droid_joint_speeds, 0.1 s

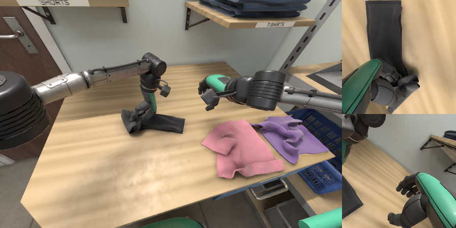R joints 106 82 -98 141 37 -62 71, 488 -222 933, 31 1 -95, 95 3 31, 52, tips 15 13 124, 21 80 125, 4 80 125, -13 80 122, -28 83 110. L joints 98 2 -97 59 86 -100 -16, 516 37 842, -24 78 -57, -16 55 82, 5, tips 17 -35 124, 21 -57 125, 4 -54 126, -12 -50 122, -28 -51 109. Torso joints 188. Base. Head -12 36. Camera 169 -18 1233, 66 -17 -73, -20 -98 4

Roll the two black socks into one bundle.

[0.00, 0.00, 0.00, 0.00, 0.00, 0.00, 0.00, 0.46, 0.000, 0.000, 0.000, 0.000, 0.000, 0.000, 0.000, 0.000, 0.000, 0.000, 0.000, 0.000, 0.000, 0.000, 0.000, 0.00, -0.15, -0.06, -0.14, -0.06, -0.03, -0.16, 1.00, 0.000, 0.000, 0.000, 0.000, 0.000, 0.000, 0.000, 0.000, 0.000, 0.000, 0.000, 0.000, 0.000, 0.000, 0.000, 0.000, 0.000, 0.000, 0.00, 0.00, 0.00]
